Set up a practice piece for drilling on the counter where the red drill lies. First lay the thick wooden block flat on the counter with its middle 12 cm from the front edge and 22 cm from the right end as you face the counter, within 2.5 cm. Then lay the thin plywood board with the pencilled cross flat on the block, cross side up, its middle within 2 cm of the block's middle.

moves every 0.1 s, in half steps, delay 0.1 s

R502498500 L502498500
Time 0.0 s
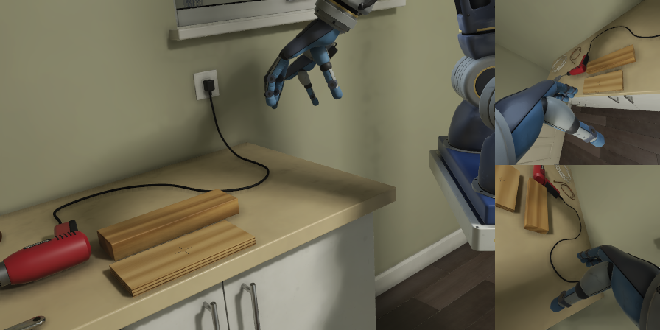C519 R524567543500600500402500518081t513490603i518589604m503590605r489590602e614471527 L520542439500600500598500482081t513510603i518411604m503411605r489410602e618470456

Lt500501500i500498500
Lt500507497i500492496m500495498r500498499
L504498499t500514493i500486492m500490494r500492496
Lt499517489i500481487m500483488r500488493
Lt500515488i500485489m500487490r500482488
Lt500509492i500491491m500491493r500487490
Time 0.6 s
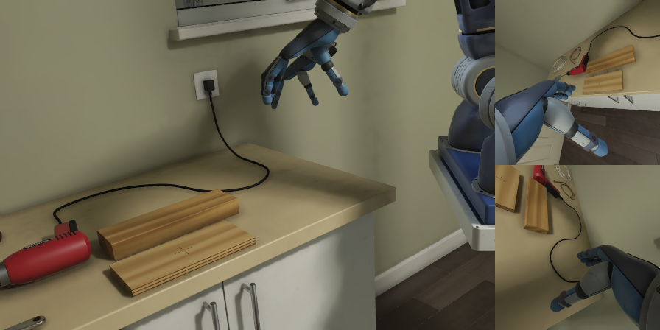C519 R524567543500600500402500518081t513490603i518589604m503590605r489590602e614472527 L520542439500600500598500482081t513523597i518399599m503401600r489403599e618470456

Lm500494495
Lt500501498m500496497r500497497
Lt500500499i500501501m500499500r500501500
L492504509500504502500t500496504i500504504m500504504r500505504
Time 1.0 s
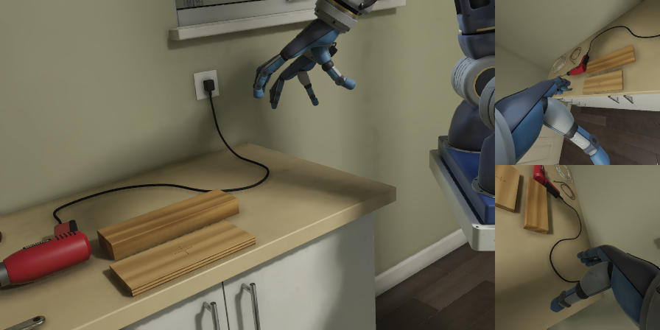C519 R524567543500600500402500518081t513490603i518589604m503590605r489590602e614472527 L520542439500600500598500482081t513531590i518391590m503390591r489390589e618470456

L476516520502508502500
L460528531502514502500t500496504i500505504m500505504r500505504
L446536541501518504500t500497502i500506504m500505504r500504503
L436540549503522505500
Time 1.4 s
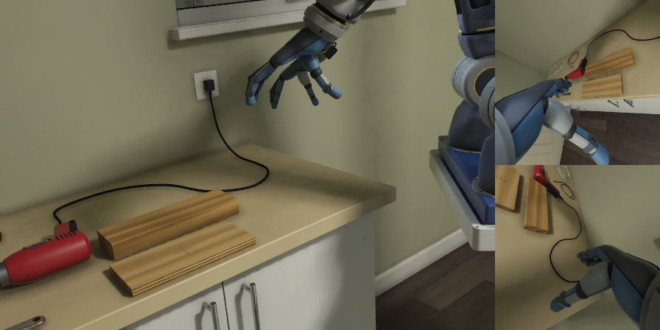C519 R524567543500600500402500518081t513490603i518589604m503590605r489590602e614472527 L514545443499600501597501476081t513527593i518395594m503394595r489395593e612470455

L431544553503524505500i500501500m500501500
L429548554503524505500t500494503i500505503m500503501
L427548556503524507500t500499501i500500501m500501500
L427546556503524507500t500494503i500504502m500503501
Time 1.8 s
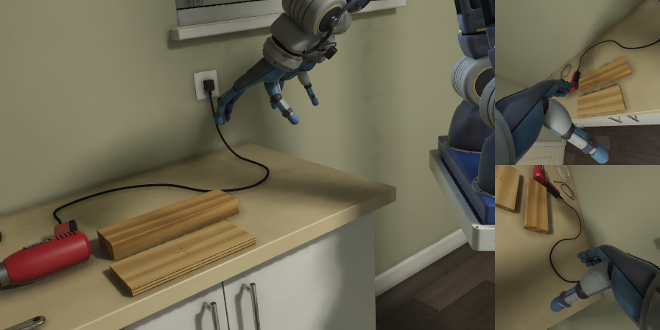C519 R524567543500600500402500518081t513490603i518589604m503590605r489590602e614471527 L499556454497600503591504460081t513524595i518399597m503398597r489398595e594473454

L427546556503524505500t501500500i500498499m500499500
L427546556505524505500t500501500m500499500
R502498498 L429548556505524507500t500502499
L429548554503524507500
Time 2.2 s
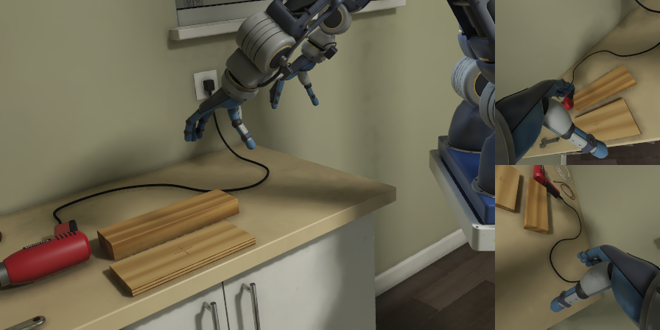C519 R524567543500600500402500518081t513490603i518589604m503590605r489590602e614471527 L482567467494600507582509443081t513522597i518400597m503399598r489398595e574482453

L427548554503524507500
L429552554503524505500
L431554553503524505500
L434558549503524507500
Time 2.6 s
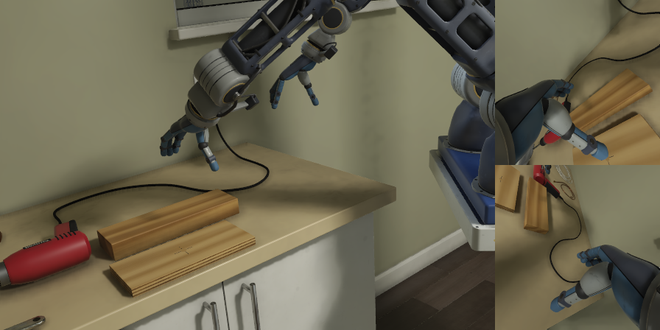C519 R524567543500600500402500518081t513490603i518589604m503590605r489590602e614471527 L465578480492599510569513429081t513523596i518399597m503398598r489398595e556496452

L441562544503522507500
L453562536503516505500
L467558526
L481546517
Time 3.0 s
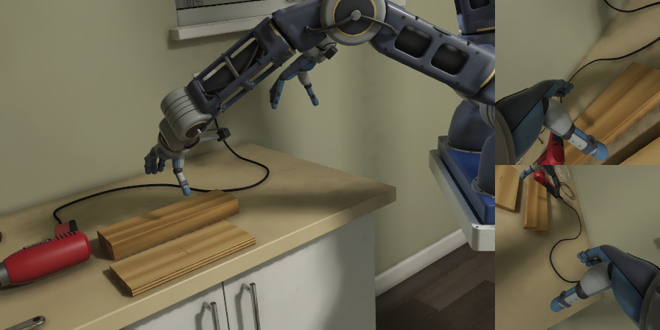C519 R524567543500600500402500518081t513490603i518589604m503590605r489590602e614471527 L452592490490599514556517419081t513523596i518399597m503398598r489398595e541514454

L492534509
L500520502
hold
hold
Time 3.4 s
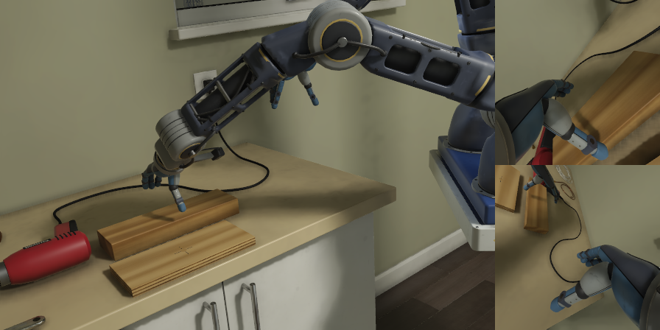C519 R524567543500600500402500518081t513490603i518589604m503590605r489590602e614471527 L449601492490598514556517419081t513523596i518399597m503398598r489398595e537521455

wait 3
L502496498
hold
L504496499
hold
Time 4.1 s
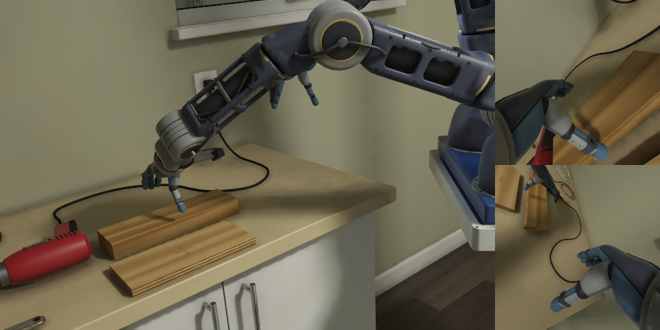C519 R524567543500600500402500518081t513490603i518589604m503590605r489590602e614471527 L449601492490598514556518419081t513523596i518399597m503398598r489398595e537521455

hold
L502524500t500499501i500502501r500502501
L504548501t500495502i500504502m500501500
L505554497t500499501i500501501m500501501
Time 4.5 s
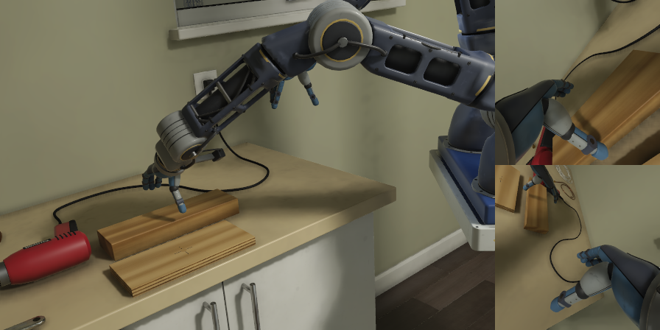C519 R524567543500600500402500518081t513490603i518589604m503590605r489590602e614471527 L449603492490598514556517419081t513523596i518399597m503398598r489398595e536522454

L505546495
L505534497e490522500
L504522499
L504510499
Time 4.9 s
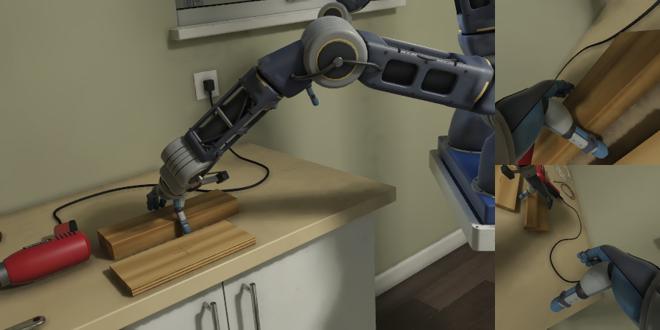C519 R524567543500600500402500518081t513490603i518589604m503590605r489590602e614471527 L449613491490598514556517419081t513521597i518400598m503399599r489399596e534528453

hold
Li500501500
Lt500497501i500503501m500505503r500504503
Lt500495502
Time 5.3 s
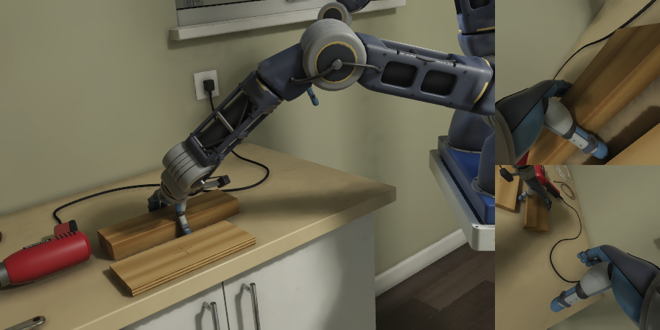C519 R524567543500600500402500518081t513490603i518589604m503590605r489590602e614471527 L450615491490598514556518419081t513521597i518400598m503400599r489400596e534529453

Lt500496502i500501500m500505503r500504503
Lm500505503r500505503
Lt500499501i500499500m500505503r500505503
Lt500499501i500498499m500505503r500501500
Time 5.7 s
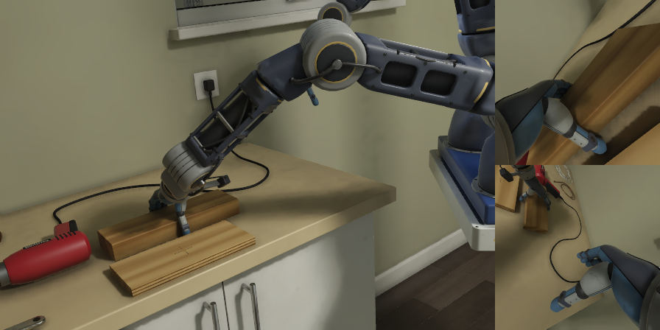C519 R524567543500600500402500518081t513490603i518589604m503590605r489590602e614471527 L450615491490598514556518419081t513517600i518401598m503406603r490405599e534529453

Lt500503498m500505501r500499499
Lt500503498i500501500m500501500r500501500
L502498500t500487504i500509504m500505501
Lt501470506i500516506m500510501r500504501
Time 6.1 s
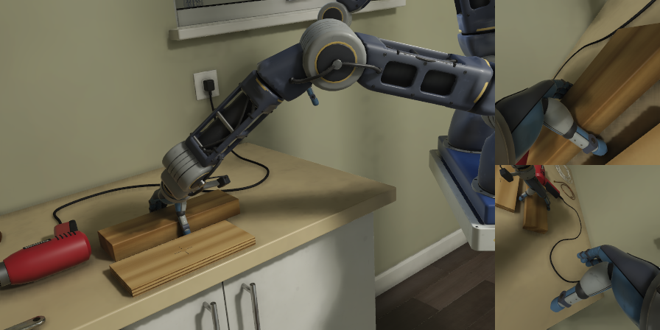C519 R524567543500600500402500518081t513490603i518589604m503590605r489590602e614471527 L450615491490598514556518419081t513519599i518400598m503409604r490405599e534529453

Lt502459504i499522506m500514501r500505502
Lt502466502m500516501r500505502
Li499519505m500518501r500505502
Lt500469501r500506502
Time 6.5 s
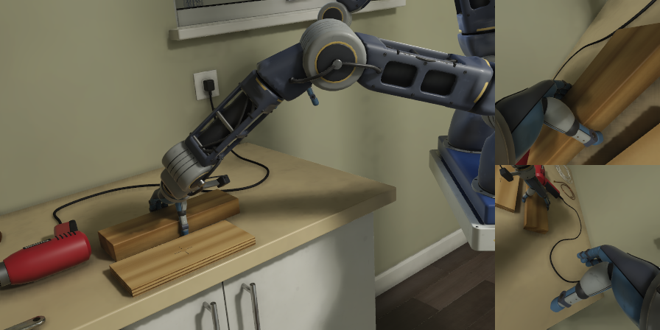C519 R524567543500600500402500518081t513490603i518589604m503590605r489590602e614471527 L450615491490598514556518419081t513507603i517407600m503410605r489408600e534529453

hold
Lt499468501i500518504
L502496498
L502490498
L504480501
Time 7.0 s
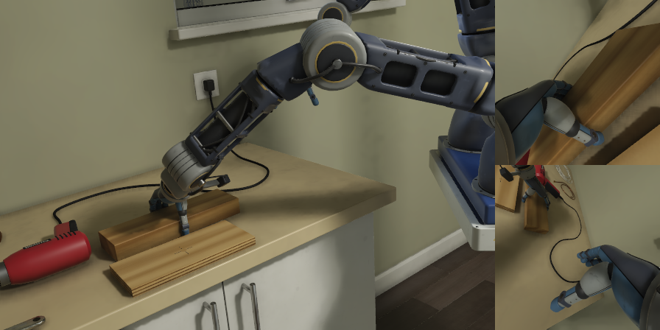C519 R524567543500600500402500518081t513490603i518589604m503590605r489590602e614471527 L450614491490598515556518419081t514508603i517409601m503411605r489409601e534528453

L506470503
L509462504
L511460504t498468501r501505502
L511464506
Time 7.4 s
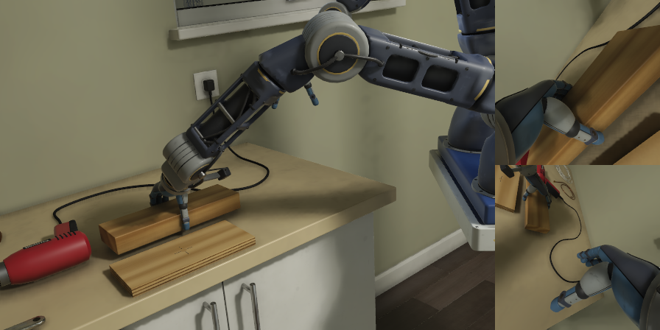C519 R524567543500600500402500518081t513490603i518589604m503590605r489590602e614471527 L451610491490598514556517419081t514508603i517409601m503411605r489409601e535525453

L511476506
L509486504t496468500m501518501r501507502
hold
hold
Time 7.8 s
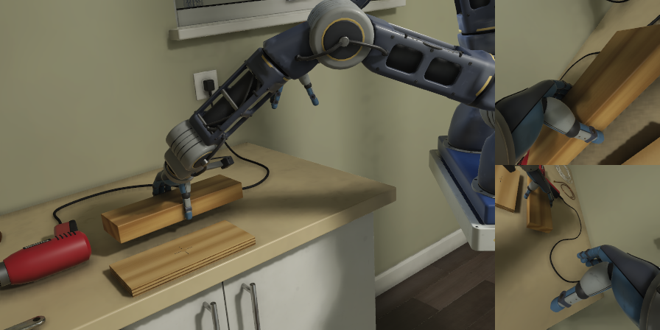C519 R524567543500600500402500518081t513490603i518589604m503590605r489590602e614471527 L453606493490598514556517419081t514507604i517407600m503410605r489408601e537520453

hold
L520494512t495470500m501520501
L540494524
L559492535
